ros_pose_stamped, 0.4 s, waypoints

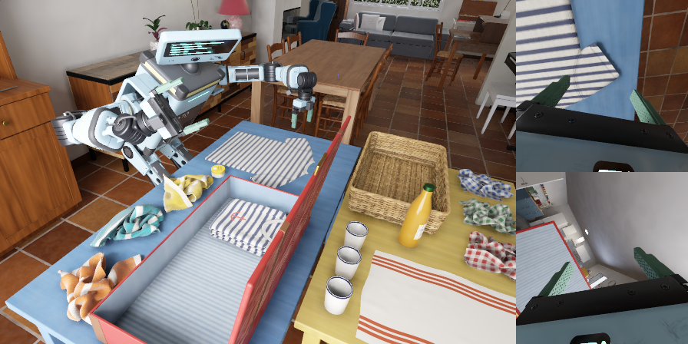R 563 -561 443, 85 24 46, -41 -22 88, 110. L 626 219 109, 0 0 -100, 33 95 0, 110. Base. Camera 1039 -1194 740, -34 77 -54, 90 43 4
right_pose: {position: {x: 0.5627, y: -0.5609, z: 0.4428}, orientation: {x: 0.333, y: 0.398, z: 0.706, w: 0.481}}
right_gripper: {position: 0.1100}
left_pose: {position: {x: 0.6258, y: 0.2185, z: 0.1093}, orientation: {x: 0.165, y: 0.986, z: 0.000, w: 0.001}}
left_gripper: {position: 0.1100}
base: {forward: 0.0000, left: 0.0000, turn_left: 0.000}

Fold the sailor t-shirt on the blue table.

right_pose: {position: {x: 0.6287, y: -0.4689, z: 0.3968}, orientation: {x: 0.421, y: 0.441, z: 0.676, w: 0.414}}
left_pose: {position: {x: 0.6258, y: 0.2185, z: 0.1097}, orientation: {x: 0.165, y: 0.986, z: 0.000, w: 0.002}}
base: {forward: -0.0001, left: 0.0001, turn_left: 0.000}
